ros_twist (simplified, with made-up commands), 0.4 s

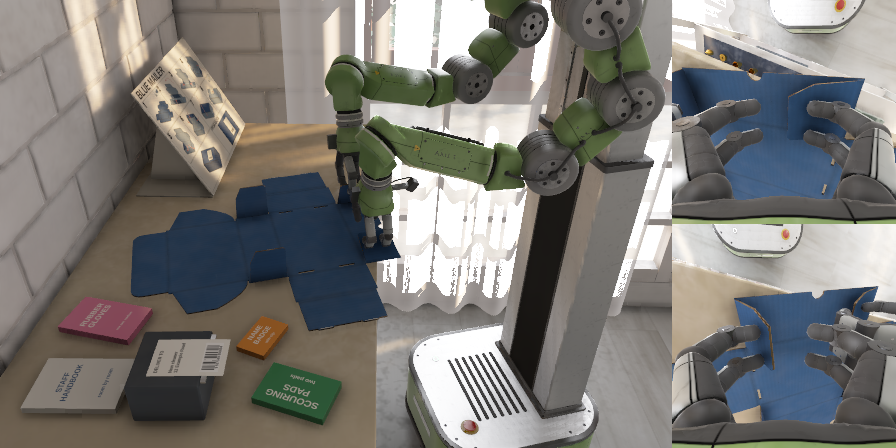R 405 -72 58, -1 28 -96, -1 96 28, 45, tips 18 -30 130, 18 31 130, -18 31 130, -18 -31 130. L 403 45 27, -1 -27 -96, -1 96 -27, 45, tips 18 30 131, 18 -31 131, -18 -31 131, -18 31 130. Base. Camera 698 1084 754, -17 -82 -55, -98 22 -2

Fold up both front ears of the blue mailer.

right_twist: {linear: {x: -0.001, y: 0.002, z: -0.001}, angular: {x: 0.00, y: 0.00, z: 0.00}}
right_gripper: {position: 0.046}
right_thumb: {thumb_x: 0.000, thumb_y: 0.000, thumb_z: 0.000}
right_index: {index_x: 0.000, index_y: 0.000, index_z: 0.000}
right_middle: {middle_x: 0.000, middle_y: 0.000, middle_z: 0.000}
right_ring: {ring_x: 0.000, ring_y: 0.000, ring_z: 0.000}
left_twist: {linear: {x: 0.001, y: -0.008, z: -0.023}, angular: {x: 0.00, y: 0.00, z: 0.00}}
left_gripper: {position: 0.046}
left_thumb: {thumb_x: 0.000, thumb_y: 0.003, thumb_z: 0.000}
left_index: {index_x: 0.000, index_y: 0.000, index_z: 0.000}
left_middle: {middle_x: 0.000, middle_y: 0.000, middle_z: 0.000}
left_ring: {ring_x: 0.000, ring_y: 0.000, ring_z: 0.000}
cmd_vel: {linear: {x: 0.000, y: 0.000}, angular: {z: 0.000}}
